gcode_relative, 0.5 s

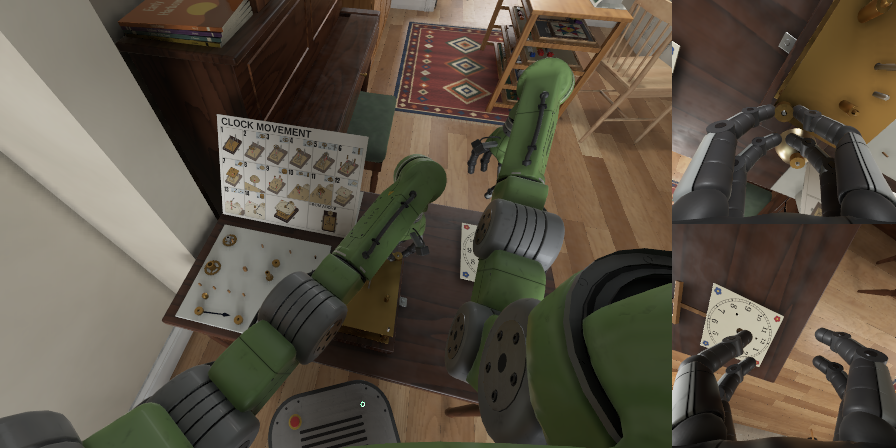R 521 -501 204, 0 0 -100, 100 0 0, 69, tips 18 -43 146, 18 43 147, -18 43 147, -18 -43 147. L 425 -240 114, 0 0 -100, -9 100 1, 17, tips 18 16 147, 18 -17 147, -18 -10 145, -18 10 145. Base. Camera 104 -19 752, 55 -12 -82, -21 -98 0

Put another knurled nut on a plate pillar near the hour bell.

T1 G91 G1 X0.0 Y0.0 Z0.0 A0.0 B0.0 C0.0 S69.5
T2 G91 G1 X-7.8 Y-15.1 Z-0.1 A-0.2 B0.0 C-58.6 S2.8
T2 M100 (thumb) 0.2 1.6 0.2
T2 M100 (index) 0.0 -1.4 0.3
T2 M100 (middle) 0.0 -2.5 0.3
T2 M100 (ring) 0.0 2.5 0.2
